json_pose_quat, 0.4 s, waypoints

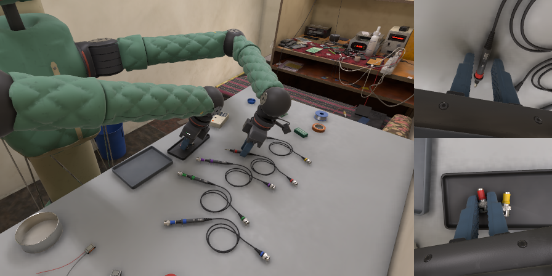R 514 303 21, -37 -18 -91, -43 90 0, 13. L 666 443 17, -27 -20 -94, 59 -81 0, 24. Camera 1078 -99 563, -60 54 -60, 66 75 2
{"right": {"position": [0.514, 0.303, 0.021], "rotation": [0.205, 0.216, -0.953, 0.046], "gripper": 0.013}, "left": {"position": [0.666, 0.443, 0.017], "rotation": [0.054, 0.936, 0.308, -0.163], "gripper": 0.024}}

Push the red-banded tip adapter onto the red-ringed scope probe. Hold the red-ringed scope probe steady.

{"right": {"position": [0.515, 0.304, 0.021], "gripper": 0.000}, "left": {"rotation": [0.053, 0.936, 0.308, -0.164], "gripper": 0.000}}
